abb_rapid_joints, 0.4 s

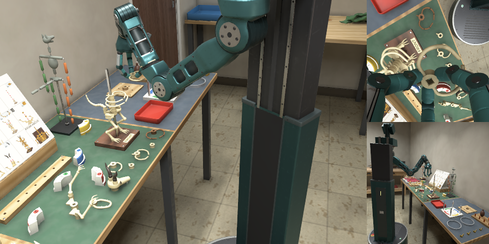R joints 79 45 104 -25 -113 -160, 129 -486 1094, 0 0 -100, 45 89 0, 18, tips 0 -16 151, 17 10 151, -15 8 151. Torso joints 704. Base. Camera 760 601 1592, -54 -68 -50, -77 64 -4
MoveAbsJ [79.1,44.5,104.1,-25.5,-112.9,-159.8], vmax, fine, tool0;
g_MoveTo 18.3;
Set_thumb [0.0,-15.7,150.8];
Set_index [17.2,9.9,151.4];
Set_middle [-14.6,8.4,150.9];
Set_torso [704.1];
Set_base [0.0,0.0,0.0];

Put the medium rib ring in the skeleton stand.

MoveAbsJ [76.8,58.8,80.4,-26.9,-105.6,-152.4], vmax, fine, tool0;
g_MoveTo 3.5;
Set_thumb [1.0,-5.7,145.8];
Set_index [-0.8,-7.1,138.4];
Set_middle [-1.6,10.4,145.9];
